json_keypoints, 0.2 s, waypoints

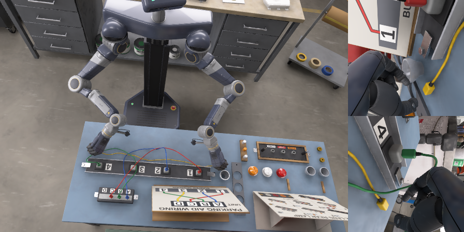R 556 -293 55, -2 -71 -71, 100 -4 0, 13, tips 15 27 124, 15 67 126, 6 44 74, -10 40 66, -21 39 59. L 583 428 53, 2 71 -71, -100 3 0, 13, tips 15 -27 124, 15 -67 126, 7 -43 74, -10 -40 66, -21 -39 59. Base. Camera 974 30 1348, -45 8 -89, -5 99 11
{"right": {"points": [558.6, -208.4, 139.4, 538.9, -292.6, 54.5, 572.3, -293.8, 54.5], "thumb": [15.0, 26.8, 124.4], "index": [15.1, 66.9, 125.6], "middle": [5.8, 43.6, 74.1], "ring": [-9.6, 39.9, 66.1], "little": [-21.4, 39.4, 59.5]}, "left": {"points": [580.7, 343.5, 137.5, 566.7, 429.0, 52.8, 599.7, 427.9, 52.7], "thumb": [15.5, -26.9, 124.1], "index": [14.9, -66.8, 125.8], "middle": [6.6, -43.2, 73.6], "ring": [-10.0, -40.1, 66.2], "little": [-21.1, -39.1, 59.4]}, "base": [0.0, 0.0, 0.000]}

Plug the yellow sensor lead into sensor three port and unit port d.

{"right": {"points": [559.6, -208.1, 135.0, 540.1, -292.2, 50.1, 573.0, -293.4, 50.1], "index": [14.9, 66.6, 125.5], "middle": [5.7, 43.8, 74.4], "ring": [-9.7, 39.8, 66.1], "little": [-21.6, 39.6, 58.9]}, "left": {"points": [581.0, 343.8, 133.7, 567.1, 429.2, 49.0, 599.9, 428.1, 48.8], "thumb": [15.8, -27.1, 124.1], "index": [14.7, -66.3, 125.7], "middle": [6.2, -42.8, 73.4], "ring": [-10.0, -40.2, 65.7], "little": [-20.9, -39.0, 59.3]}}
